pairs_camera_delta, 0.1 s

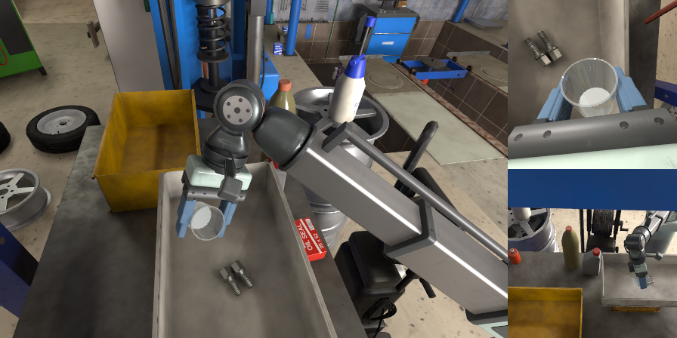R -90 99 489, -33 86 38, -87 -12 -48, 56. Camera 679, 5 -72 -69

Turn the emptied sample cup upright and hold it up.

position x=+1 y=-2 z=-6 rotation rx=-8.4 ry=+3.8 rz=+1.8 grip=-6
